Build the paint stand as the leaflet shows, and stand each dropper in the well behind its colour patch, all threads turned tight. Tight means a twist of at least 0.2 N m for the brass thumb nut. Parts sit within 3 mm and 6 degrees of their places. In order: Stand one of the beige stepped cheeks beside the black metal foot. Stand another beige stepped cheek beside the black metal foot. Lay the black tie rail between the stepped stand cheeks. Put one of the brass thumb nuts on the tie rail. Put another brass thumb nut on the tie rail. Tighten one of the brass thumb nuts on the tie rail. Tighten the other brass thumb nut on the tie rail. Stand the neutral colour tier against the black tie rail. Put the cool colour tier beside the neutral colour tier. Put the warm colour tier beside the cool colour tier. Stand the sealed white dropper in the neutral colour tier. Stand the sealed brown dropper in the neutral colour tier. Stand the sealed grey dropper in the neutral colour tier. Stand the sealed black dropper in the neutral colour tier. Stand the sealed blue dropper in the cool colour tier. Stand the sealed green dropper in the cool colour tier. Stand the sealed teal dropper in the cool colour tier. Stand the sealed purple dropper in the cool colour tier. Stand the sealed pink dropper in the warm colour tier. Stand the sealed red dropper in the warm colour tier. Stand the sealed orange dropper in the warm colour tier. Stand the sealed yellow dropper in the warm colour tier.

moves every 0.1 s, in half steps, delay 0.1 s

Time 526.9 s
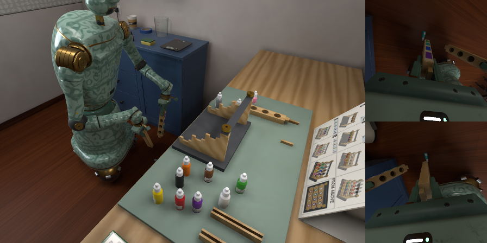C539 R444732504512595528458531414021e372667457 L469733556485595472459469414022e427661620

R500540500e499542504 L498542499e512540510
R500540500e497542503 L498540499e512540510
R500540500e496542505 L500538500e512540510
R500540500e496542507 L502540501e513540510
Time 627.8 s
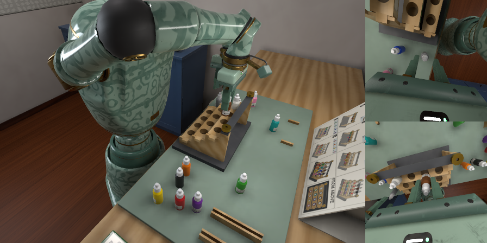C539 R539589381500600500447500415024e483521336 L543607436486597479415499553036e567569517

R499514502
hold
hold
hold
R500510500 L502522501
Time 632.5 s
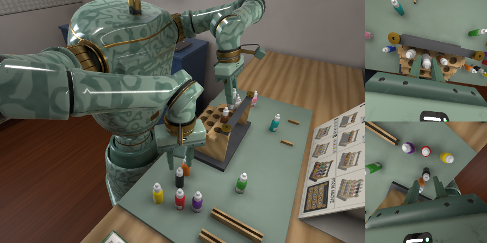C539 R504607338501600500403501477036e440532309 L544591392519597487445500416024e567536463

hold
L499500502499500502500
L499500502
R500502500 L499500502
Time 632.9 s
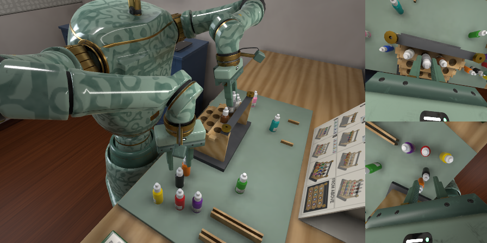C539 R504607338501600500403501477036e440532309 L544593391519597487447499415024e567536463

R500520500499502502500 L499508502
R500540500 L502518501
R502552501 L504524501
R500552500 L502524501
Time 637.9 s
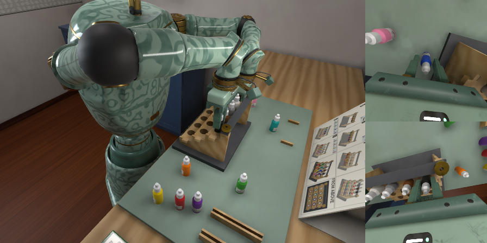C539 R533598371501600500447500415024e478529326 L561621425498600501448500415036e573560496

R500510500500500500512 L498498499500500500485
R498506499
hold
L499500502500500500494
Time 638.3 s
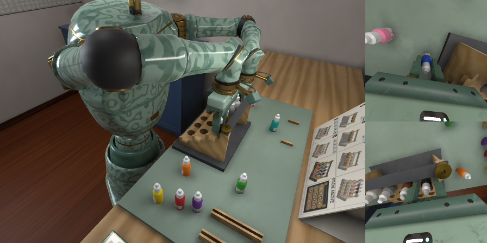C539 R533601371500600500447500415036e478530326 L561621425498600501448500415024e573560496

R499494502 L497496501
R500474500 L495480496
R502450494500498500500 L492458491
R506428481500496500500 L484430483
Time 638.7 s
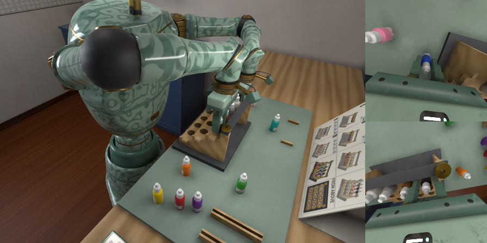C539 R533600371500600500447500415036e478529326 L561621425498600501448500415024e573559496

R511420466500494500500 L474412475
R521446439500488500500 L470398468
R531480415500482500500 L466392462500500500500
R533516406500480500500 L455398450e486430443
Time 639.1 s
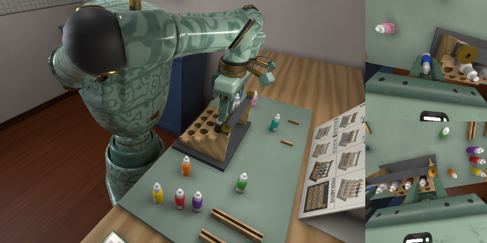C539 R535585366501600500450500413036e474524326 L557606420498600501448500415024e573547490

R532536410500482500500 L444414437
R529556421498484499500 L433450425
R526570429498486499500 L427488419
R523572440498488499500 L427526417498500499500
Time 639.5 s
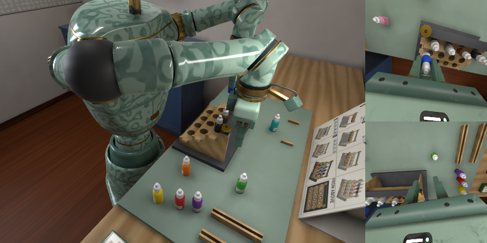C539 R543591345500600501463501407036e474534321 L546586407498600501448500415024e569533476

R517564453498490499500 L433550420
R509548471499494497500 L442560436e487542421
R505532485 L456558453e491546441
R501516496 L475544473e494532465
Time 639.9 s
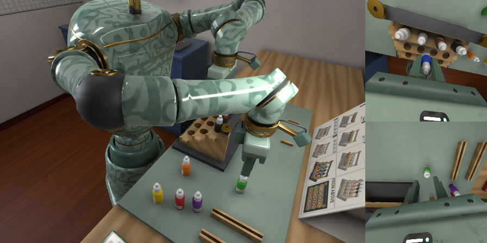C539 R546604335500600501470500405036e475544319 L532594391499600502448501415024e565535456

L487526488
L495514496
hold
R500500500
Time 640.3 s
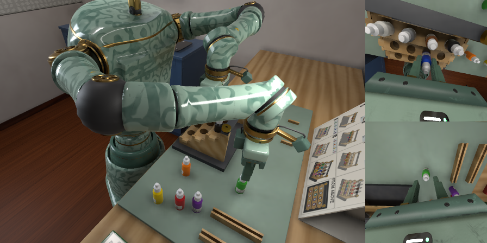C539 R546606334501600500470500405036e475545318 L528600387499600501448500415024e564540451

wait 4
L500500500
hold
hold
hold
R499520502500498500500 L499508502
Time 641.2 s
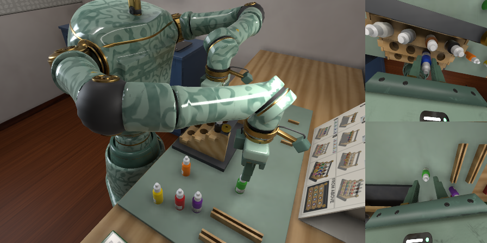C539 R546607334501600500470500405036e475545318 L528601387499600501448500415024e564540451

R499542504 L502516501
R499556502 L502522501
R499552502 L500522500
R497540501500500500500 L497514501
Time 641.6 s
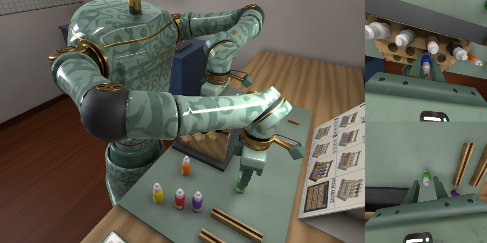C539 R547614334500600500471500404036e476549318 L528604387499600501448500415024e564542451

R497526501
R500510500
hold
hold
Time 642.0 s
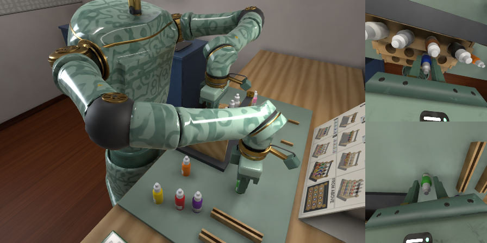C539 R546620334500600500471500404036e477553318 L528606387499600501448500415024e564544450

hold
L500506500
L500514500
L500516500
R500500500500500500485 L499512502500502500512
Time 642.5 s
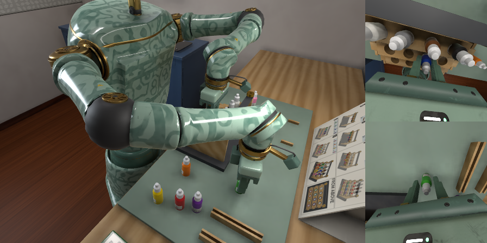C539 R546620334500600500471500404036e477553318 L528608387499600501448500415024e565544450

hold
hold
R497498501500500500494 L498500499
L498494499
L502470501
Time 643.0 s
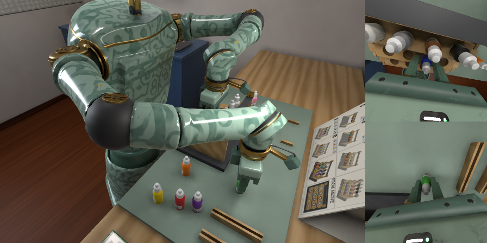C539 R546620334500600500471500404024e477553318 L528609387499600501447500415036e565546450

L508440502
L521412507500502500500
R499496502 L537398509500504500500e497448529
R500478508 L569418515500508500500
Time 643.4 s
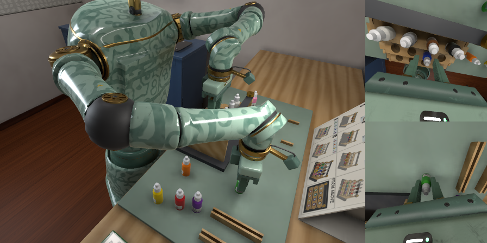C539 R546620334500600500471500404024e477553318 L531598387499600501447500415036e564538453

R499458516 L600450523500512500500
R499432531500504500500 L619478527500514500500
R495414549500506500500 L623498528500514500500
R496400561500506500500 L619522527500514500500
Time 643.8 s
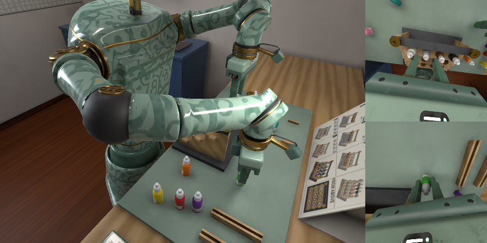C539 R546612338501600500470500405024e476548318 L549586391498600500441499420036e567536462

R496396568499506502500 L616542525501514498500
R495394572499508502500 L610558524501514498500
R493398575501508503500 L604568522501514498500
R492418594502510501500 L592570520501512498500
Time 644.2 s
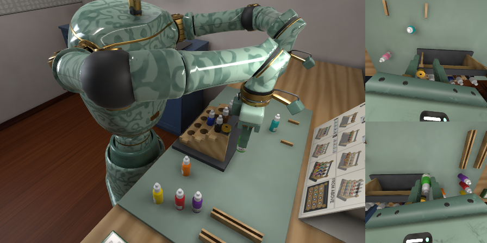C539 R546591351501600500465500406024e478534324 L574593396498600500433498426036e571546469

R493446611500512500500 L574562517501508498500
R491468623500512500500 L549546511499506497500
R492480627502512501500 L527532506
R490492627502514501500 L510518503
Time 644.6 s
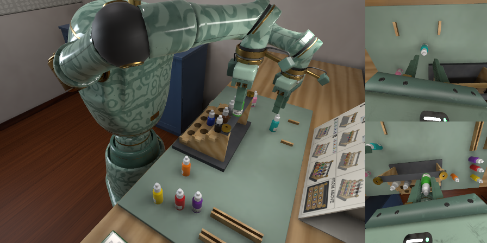C539 R544579373500600500458500409024e482522335 L590605399497600500428498431036e573556470

R491508625500514500500
R491544608501510498500
R494578588503508499500
R496590560503506499500
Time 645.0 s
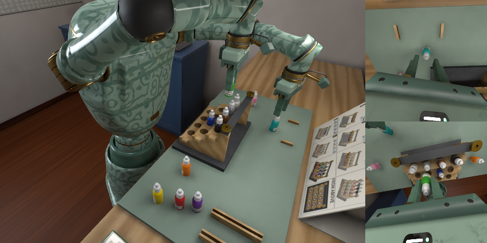C539 R543579396500600499451499413024e490518349 L591608400498600500427499431036e573557470

R497578537503504499500
R496554520
R497532510
R499516504
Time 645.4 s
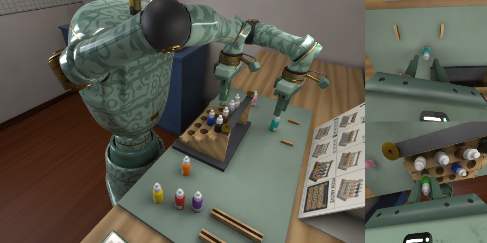C539 R542597407500600500447500415024e496525354 L591608400498600500427499431036e573557470

hold
hold
hold
R500508500 L498522499e499520497
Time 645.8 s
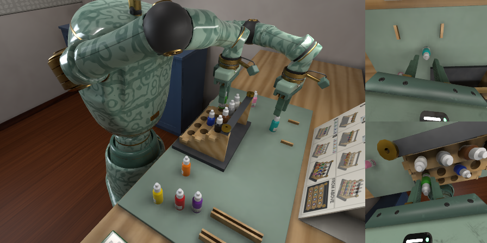C539 R542599408501600500447501415024e497526354 L591608400498600500427499431036e573557470

R502516501 L498544499503500499500e498534499
R501524503 L498556499
R499522502 L498556499
R498514499 L498542499
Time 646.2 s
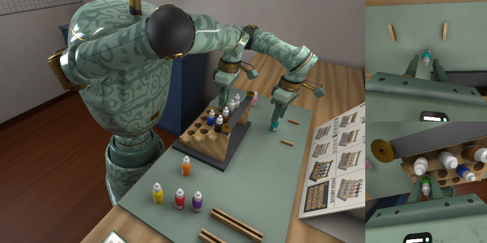C539 R543603408500600500447501415024e498528354 L591617399499600501427500431036e573563470

R498504499 L497526501
L499510502
hold
hold
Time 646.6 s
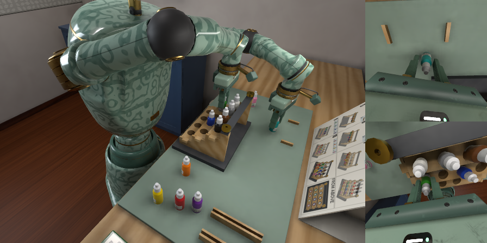C539 R543604408501600500447501415024e498529354 L591622400499600501427500431036e572567470

L498498499
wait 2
R499506502
R499514502
R498516499
R498512499500500500512 L500500500500500500485
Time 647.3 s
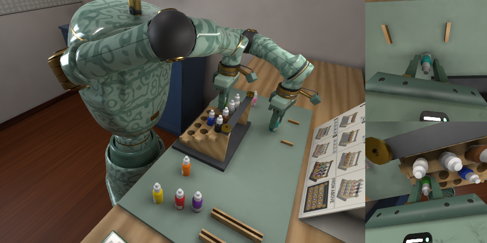C539 R543606408500600500447501415024e499529354 L591622399499600501427500431036e572567470

hold
hold
L497498501500500500494
R500494500
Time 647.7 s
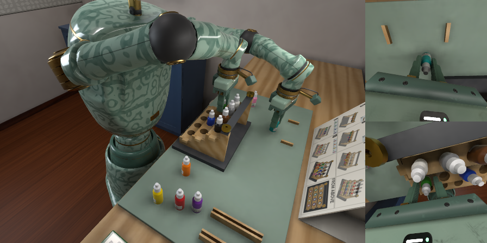C539 R543608408500600500447500415036e499530354 L591622399499600501427500431024e572567470

R499472497
R497444491 L500498500
R489418474
R483408453 L498496499
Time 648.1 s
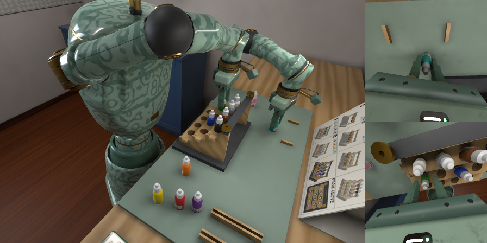C539 R542602407501600500447501415036e497527353 L591622399499600501427500431024e572567470

R476422423 L492478500
R469444398 L485456500500498500500
R463468384 L469430499500496500500
R460486379 L453412498500494500500
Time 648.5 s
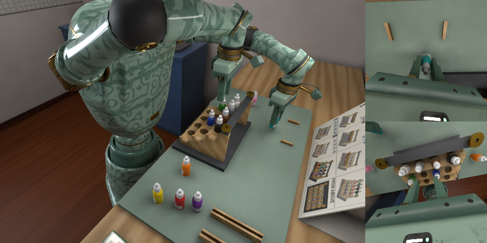C539 R538586393501600501447501415036e486519342 L589618399499600501428500431024e573564470

R460496381 L442400499500492500500
R462500379 L435392499499492502500
R461504377 L431386500501492503500
R462512379 L427390498501492503500
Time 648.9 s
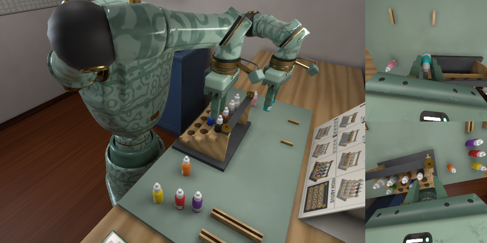C539 R529584364501600501447501415036e471522325 L577595399499600500432499427024e573550472

R462532386 L411416495502488501500
R465550391 L394446496502486501500
R466560393 L378474496501484503500e484458485
R467560398 L376498495499484502500
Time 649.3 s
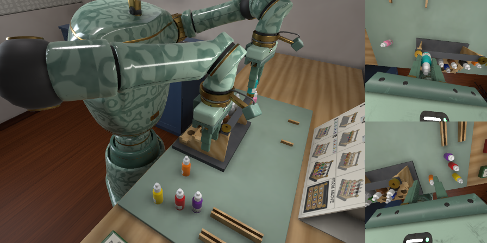C539 R522592340501600501447501415036e456530313 L558580398500600501439500421024e569534470

R470558409497502501500 L392540496499486502500
R474554423 L417578497499488502500
R484542449 L446590498
R494528473 L466580500499496502500
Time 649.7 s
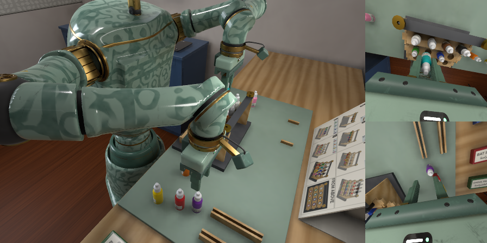C539 R516603322500600500447500415036e446540307 L538590398499600501446500416024e567533465

R497514491 L481554500
L489534501
hold
L498504499
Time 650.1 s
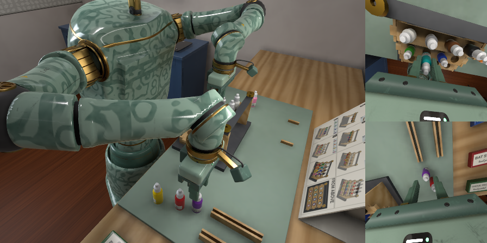C539 R515606320500600500447500415036e445543307 L534600397499600501447500415024e568540462

hold
hold
R499520502500498500500 L502508501
R499544502 L503516499
R499556502 L503522499e505524497
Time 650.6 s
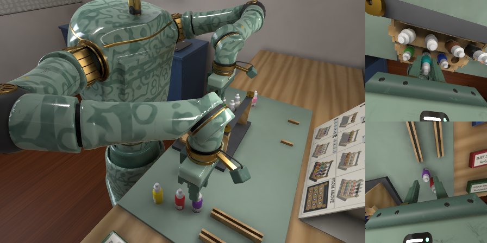C539 R515609320500600500447500415036e445543306 L534602397499600500447500415024e568541462

R499554502501500498500 L500522500
R499542502 L499514502
R500524500
R500510500
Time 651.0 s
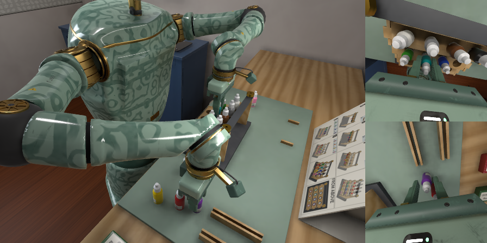C539 R516620320500600500447500415036e446549306 L535605397499600500447500415024e569544462

hold
hold
hold
L500508500
L500514500
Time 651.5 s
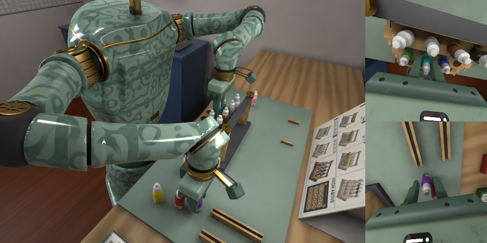C539 R516620320501600500447500415036e446550306 L535606397499600500447500415024e569544462

L498516499
R497498501500500500485 L497512501500500500512
L499506502
hold
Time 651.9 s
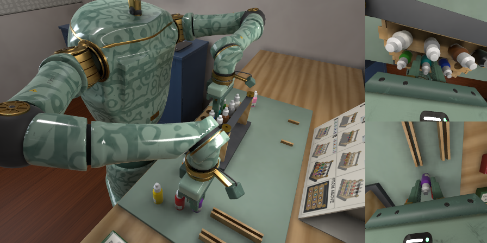C539 R515620320501600500447500415024e446550306 L535609397499600501447500415036e569546461

R500500500500500500495
R500496500500500500495 L500496500
R500482506 L501472503
R501462517 L504444508
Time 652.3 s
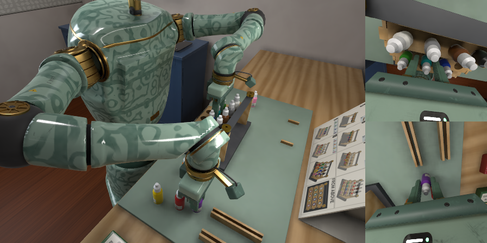C539 R516620320500600500447500415024e446549306 L535608397498600501447500415036e570547461

R503442532 L517418520
R506428548 L532408533
R508426568 L555422553e505464573
R512432583 L574448571e510488589
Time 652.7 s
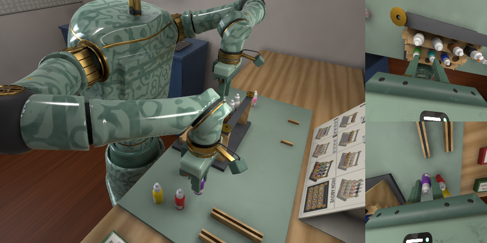C539 R517607328501600500447500415024e447544307 L540591402499600500447499415036e569536468

R512444596 L584484581e513514598
R514456605 L586516581e513536594
R512462609 L584540581
R513470607 L582550580
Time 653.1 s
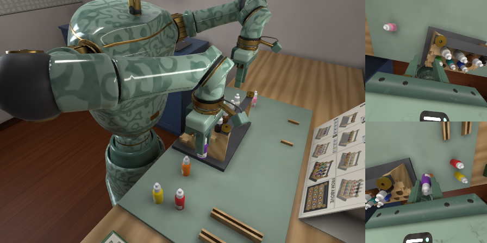C539 R519596348501600500447500415024e455533312 L557590417498600500447499415036e571538487

R514478609 L582552580
R514492609 L581550577
R512512590 L573548569
R508530563502502501500 L562544557
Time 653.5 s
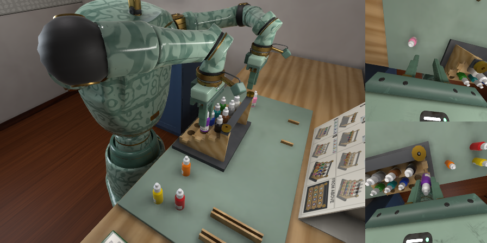C539 R523593371500600499447500415024e468525321 L574600433498600500447499415036e571549505

R503532532 L541536538
R500524513 L519526519
R499512504 L506514508
hold
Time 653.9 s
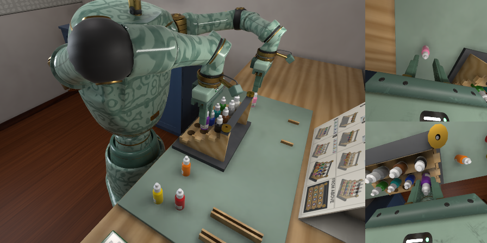C539 R523599377500600500447500415024e475527325 L582608440498600500447499415036e569555512

hold
hold
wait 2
L498498499
L499498497
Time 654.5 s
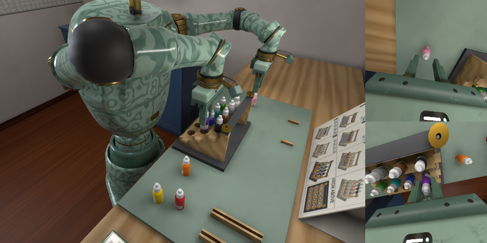C539 R523599377500600500447500415024e475527325 L582608440499600500447499415036e569555512

hold
hold
hold
R500508500 L499520502
R500518500 L501542503500498500500
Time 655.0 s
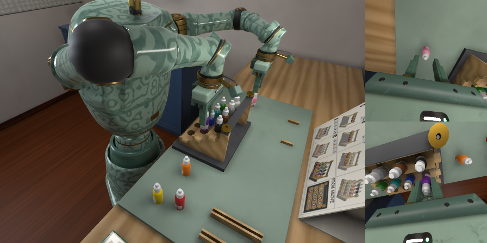C539 R523599377500600500447500415024e475527325 L582608440499600500447499415036e569555512

R500524500 L501556503
R497524501 L500554500
R497514501 L498540499
L498526499
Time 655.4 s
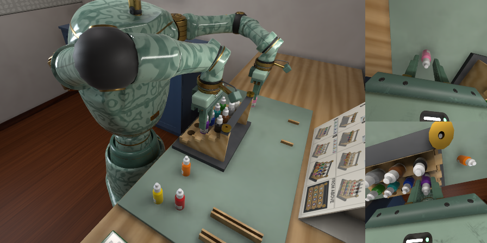C539 R524604377500600500447500415024e477530325 L582618440498600500448500414036e569560512

L499512502
hold
hold
hold
